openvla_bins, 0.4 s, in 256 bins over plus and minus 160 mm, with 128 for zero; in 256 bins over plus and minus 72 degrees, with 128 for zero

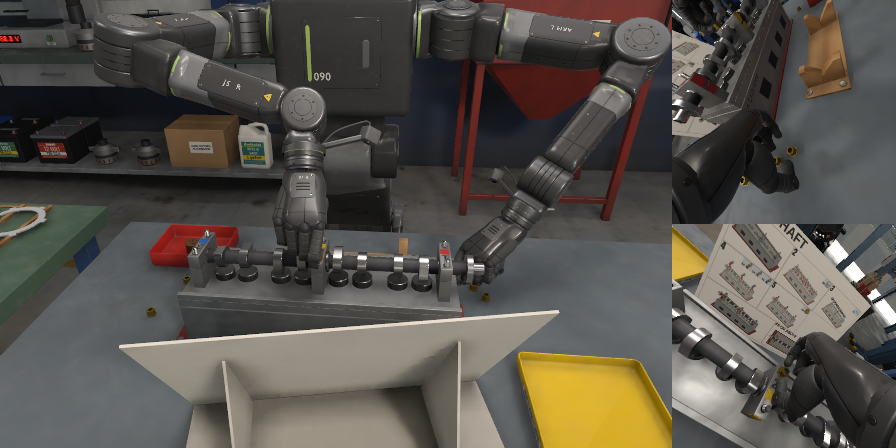R -32 55 747, 2 86 50, -2 51 -86, 10, tips 17 29 106, 18 65 108, 7 44 71, -10 41 61, -22 39 56. L 265 111 916, 2 86 50, 92 -21 32, 24, tips 17 -20 106, 17 -74 108, 6 -44 74, -10 -40 66, -21 -39 59. Base. Camera 582, -2 -86 -50

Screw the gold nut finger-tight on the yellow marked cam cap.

129 129 127 127 72 96 25 128 128 128 128 128 128 128 127 129 128 128 130 128 128 129 128 128 128 128 128 128 62 128 128 128 128 128 128 128 128 128 128 128 128 128 128 128 128 128 128
